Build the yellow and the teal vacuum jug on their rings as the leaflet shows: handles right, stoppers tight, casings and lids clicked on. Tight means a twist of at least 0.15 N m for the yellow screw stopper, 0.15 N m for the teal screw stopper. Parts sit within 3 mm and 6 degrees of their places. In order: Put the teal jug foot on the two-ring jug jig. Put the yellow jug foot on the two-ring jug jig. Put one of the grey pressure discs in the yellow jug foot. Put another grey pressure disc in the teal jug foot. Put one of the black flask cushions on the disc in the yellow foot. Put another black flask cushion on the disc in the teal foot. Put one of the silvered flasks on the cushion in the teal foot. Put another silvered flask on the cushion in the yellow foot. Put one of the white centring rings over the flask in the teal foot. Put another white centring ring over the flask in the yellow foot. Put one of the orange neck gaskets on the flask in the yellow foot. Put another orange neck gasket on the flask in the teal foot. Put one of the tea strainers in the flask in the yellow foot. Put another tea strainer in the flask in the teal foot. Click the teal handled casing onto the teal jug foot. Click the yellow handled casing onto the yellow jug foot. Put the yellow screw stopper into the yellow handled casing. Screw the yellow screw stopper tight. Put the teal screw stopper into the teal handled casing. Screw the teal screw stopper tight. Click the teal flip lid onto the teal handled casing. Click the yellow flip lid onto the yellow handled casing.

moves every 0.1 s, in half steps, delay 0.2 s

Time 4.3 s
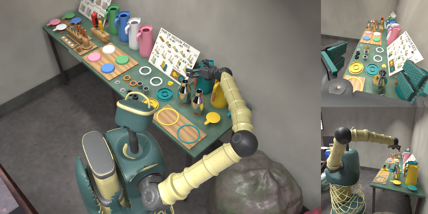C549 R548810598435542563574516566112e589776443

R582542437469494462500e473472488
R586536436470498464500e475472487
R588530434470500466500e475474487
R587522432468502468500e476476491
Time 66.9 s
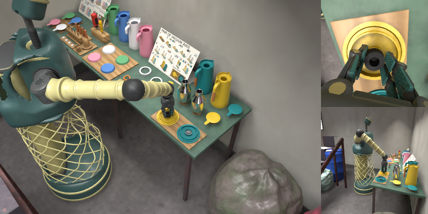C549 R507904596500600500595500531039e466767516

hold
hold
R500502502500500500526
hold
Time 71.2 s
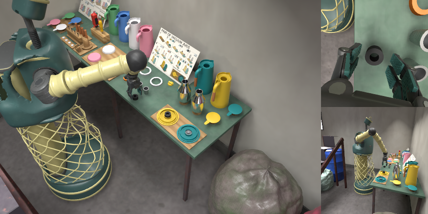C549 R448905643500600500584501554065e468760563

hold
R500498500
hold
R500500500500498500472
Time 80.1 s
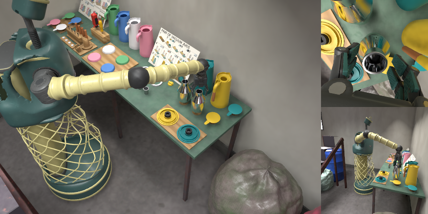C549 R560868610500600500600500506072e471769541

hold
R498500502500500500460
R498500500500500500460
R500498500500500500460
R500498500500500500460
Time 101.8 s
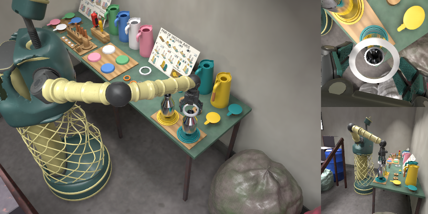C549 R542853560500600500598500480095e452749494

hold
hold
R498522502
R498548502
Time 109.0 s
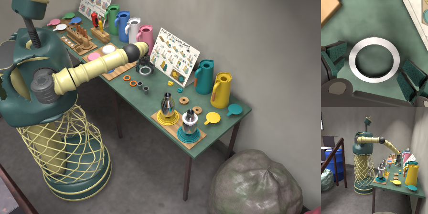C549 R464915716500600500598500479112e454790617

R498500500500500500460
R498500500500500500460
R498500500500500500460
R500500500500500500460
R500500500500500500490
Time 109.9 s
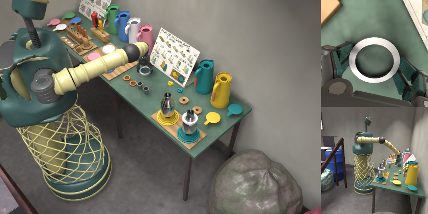C549 R464915716500600500598500479095e454790617

R520434442e527438437
R527438425e532444423
R532446413e529442418
R532450411e527448416
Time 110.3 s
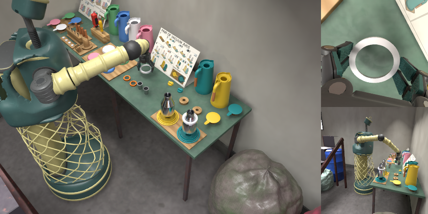C549 R467902707501600500598499479095e457779610

R531448409
R533450407
R534450404e517456408
R533450407
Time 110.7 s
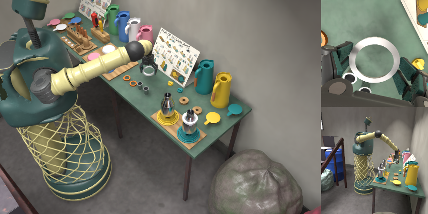C549 R474890688501600501598500479095e463766591

R535450406
R533450407e503458409
R533450407e502466405
R533450407e496466409
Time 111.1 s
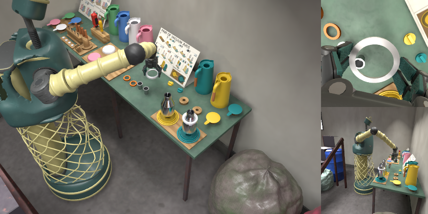C549 R482879668500600501598500479095e465756572

R533450407e493468410
R531448409e490470408
R531448409e487472411
R533448409e483474414
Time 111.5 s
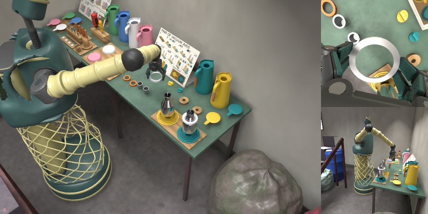C549 R489868648500600501598500479095e464748551

R533450407e481478412
R531450409e478480417
R532450411e474480420
R532450411e472484420
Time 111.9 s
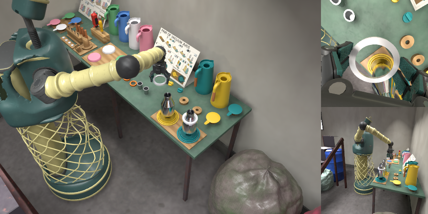C549 R496857628500600501598500479095e461742531

R531450409e470486420
R531466409e474496426
R532490411e480508435
R525520429e489516451
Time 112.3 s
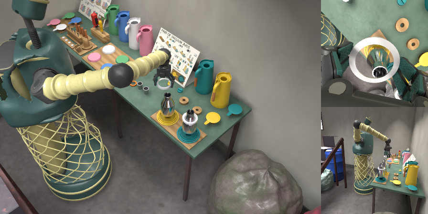C549 R503846608500600501598500479095e455738512

R515542464e504520483
R506540489e508516500
R500520500
hold
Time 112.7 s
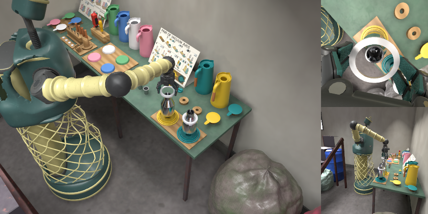C549 R507852595499600500598501479095e452741502

R498498500
hold
hold
R499522504
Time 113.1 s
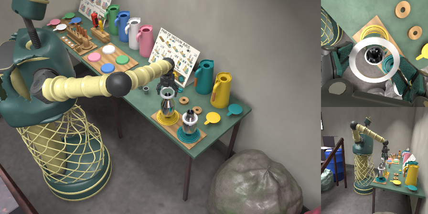C549 R507853595500600500598500479095e453742502

R499546504
R501564504e519530512
R501568504e521536512
R498556502e517530511
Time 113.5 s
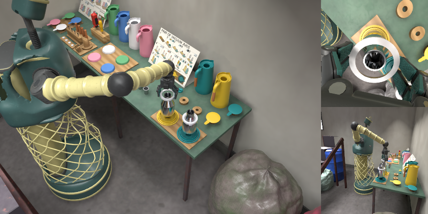C549 R507860596500600500598500479095e455744504

R498540500
R498528500
R498522502
R500512502
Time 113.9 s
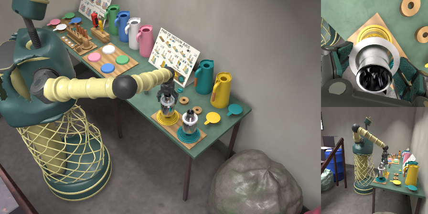C549 R507871596500600500598500479095e458751506

R500504500
hold
hold
hold
R500504500500500500517
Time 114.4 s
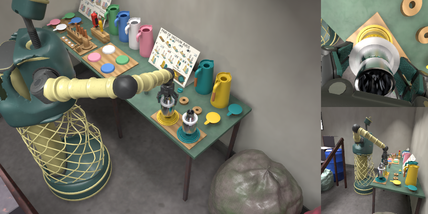C549 R507873596500600500598500479095e459752507

hold
hold
hold
R498482500
R498458500
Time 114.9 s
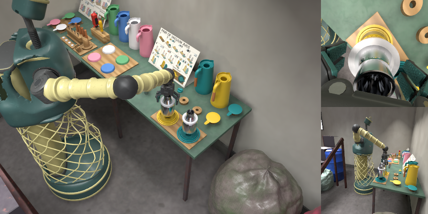C549 R507874596500600500598500479112e459752507

R500432500e482472485
R498410500e478464482
R490404512498496500500e477458491
R478414531498488500500
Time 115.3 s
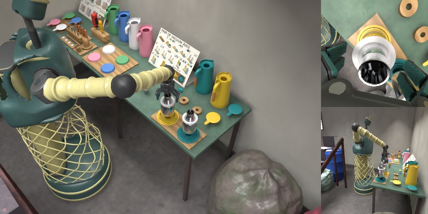C549 R507865596500600500598500479112e457748505

R462448551500486502500
R449496568500488502500e509488541
R441530576498488500500e520502555
R441542578500488500500e524506562
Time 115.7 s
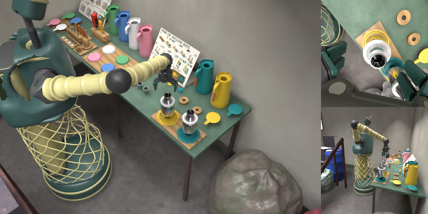C549 R503848602500600500599500486112e453739505

R441542578500490500500e522506565
R441542576500490500500e523510567
R439546577502490502500e521512569
R443544576502490502500e518512572
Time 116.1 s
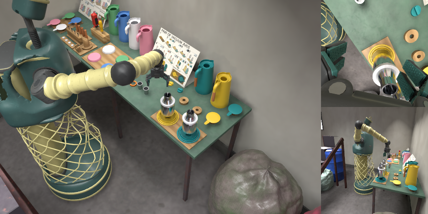C549 R490856619500600499600500495112e457740519

R441544576500490500500e517514576
R440542574500490500500e515516579
R441542576502490500500e513520579
R441542576502490500500e511524579
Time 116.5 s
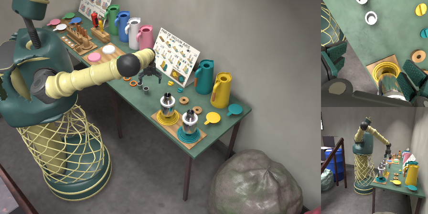C549 R477866636500600499600500502112e462743536

R440542574502490500500e508524582
R440544574500490500500e506524585
R441544576500490500500e503528587
R441542576502488500500e498530586
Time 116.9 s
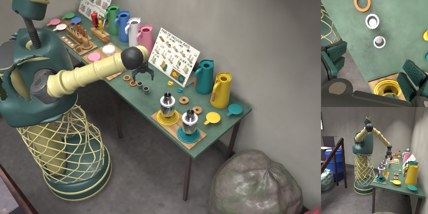C549 R464875652500600500599500510112e464747555

R440542574502488500500e494530587
R440542574500490502500e492532586
R442542574500490500500e490536584
R440542574502490500500e486538585
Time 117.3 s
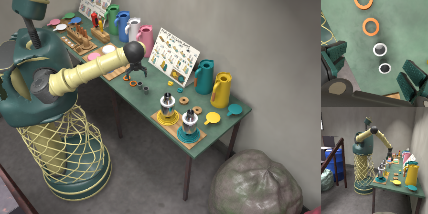C549 R450885669500600500598500519112e464754575

R440542574502490500500e483536582
R442542574502490500500e481540580
R449538564502492500500e480538570
R460528550502494500500e483530553
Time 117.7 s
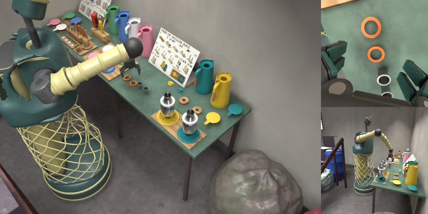C549 R438894685500600499597501526112e461762594

R474516532502496500500
R490506512
hold
R500500500
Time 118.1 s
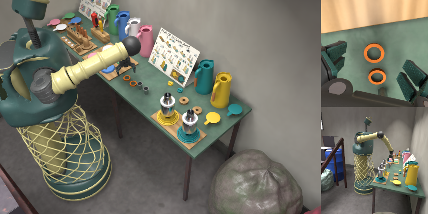C549 R429901697500600500595500531112e457769606

hold
R500512498500498500460
R503536493
R504548491
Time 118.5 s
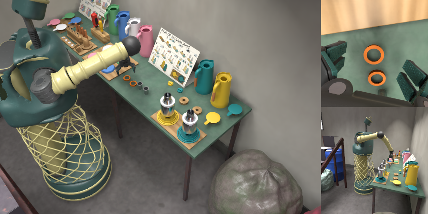C549 R428901697500600500595500531112e457769607

R503546495e502530508
R502530498e503524503
hold
R502500500
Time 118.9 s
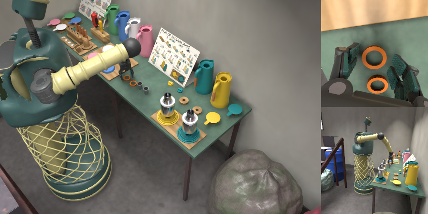C549 R429910696499600500595500532072e457774608

R500500500
hold
hold
hold
R498500498
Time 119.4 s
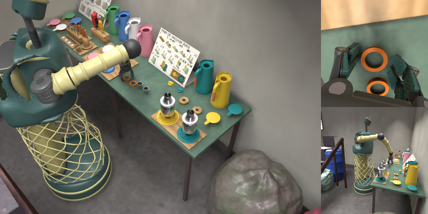C549 R429912695500600500595500532072e457776609

hold
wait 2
R500498500500500500471
hold
R500500500
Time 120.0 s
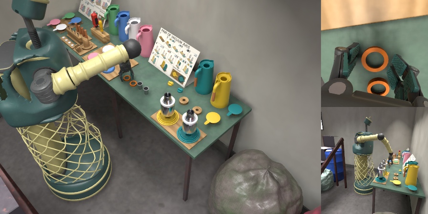C549 R429912695500600500595500532072e457776609

hold
hold
hold
hold
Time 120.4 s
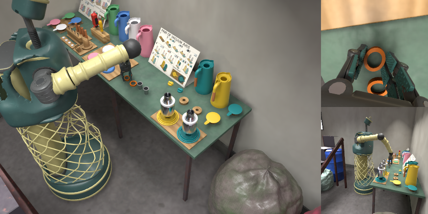C549 R429912695500600500595500532043e457775609

hold
R500474500
R503444497e502462481
R510418488e505446466
R515408476e508442453
